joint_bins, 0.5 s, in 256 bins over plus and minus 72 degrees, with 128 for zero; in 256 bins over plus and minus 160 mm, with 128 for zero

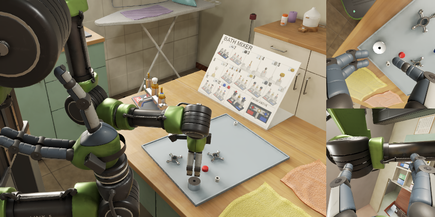R joints 2 -44 135 0 95 0, 76 -221 1404, -72 3 69, -69 2 -72, 126, tips 0 -75 146, 12 74 147, -12 74 147. L joints -29 -4 105 -41 -106 -88, 408 119 952, 0 1 -100, 29 96 1, 47, tips 0 33 129, 12 -31 131, -12 -31 131. Torso joints 783. Base. Camera 220 -660 1666, 10 84 -53, 99 -11 0

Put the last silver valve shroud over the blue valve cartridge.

128 128 128 128 128 128 255 128 128 128 128 128 128 128 128 128 128 128 124 129 131 130 96 128 128 128 128 128 128 128 128 128 128 128 128 128
